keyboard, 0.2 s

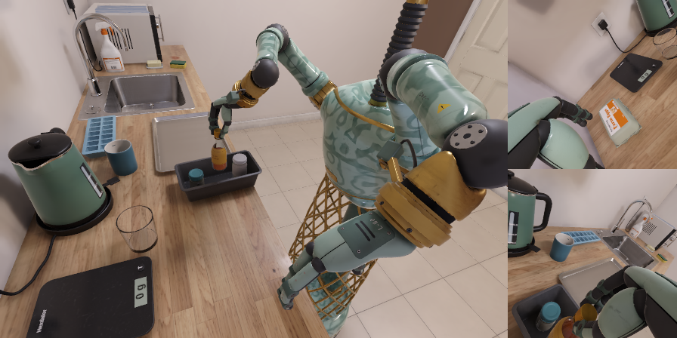R -76 341 556, -20 96 -18, -67 0 74, 14, tips 13 24 105, 18 50 106, 3 50 105. L 97 286 144, 0 100 0, 94 0 33, 81, tips 13 10 103, 18 -89 104, 3 -89 105. Camera 563, 3 64 77, 100 -5 0

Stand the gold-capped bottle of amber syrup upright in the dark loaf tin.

R> a1 r3 w28 e5 x14 L> w1
